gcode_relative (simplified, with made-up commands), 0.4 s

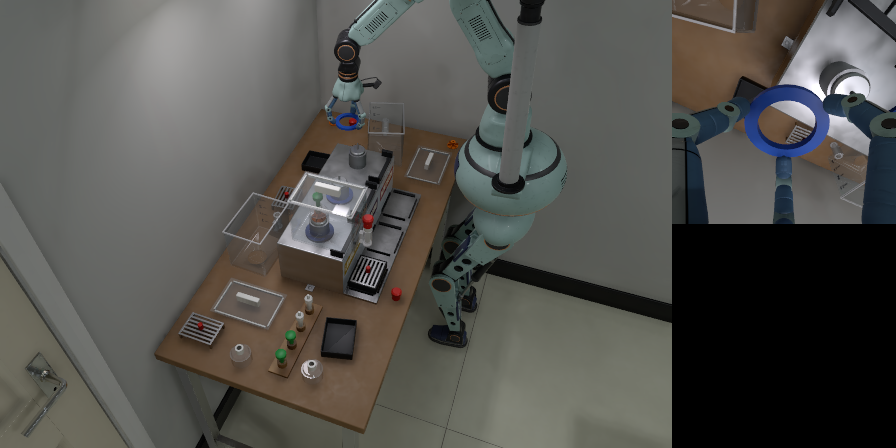R 443 79 990, 1 -1 -100, -1 100 -1, 76, tips 0 -43 147, 42 24 146, -40 23 147. Base. Camera -92 1488 2078, 27 -64 -72, -93 -37 -2

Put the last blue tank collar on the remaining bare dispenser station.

G91 G1 X-42.5 Y52.9 Z-19.4 A0.4 B-0.1 C-0.5 S61.4
